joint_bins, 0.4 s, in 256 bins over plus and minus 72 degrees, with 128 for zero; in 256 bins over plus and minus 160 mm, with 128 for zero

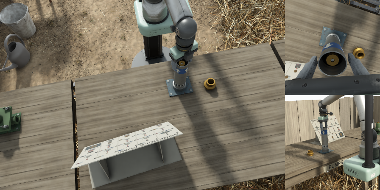R joints 21 18 31 101 -11 64 -8, 520 35 217, 0 0 -100, -37 93 0, 72. Torso joints 465. Base. Camera 1102 -170 1124, -45 1 -89, 17 98 -8

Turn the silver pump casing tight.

138 130 141 128 123 129 51 167 128 128 128 128
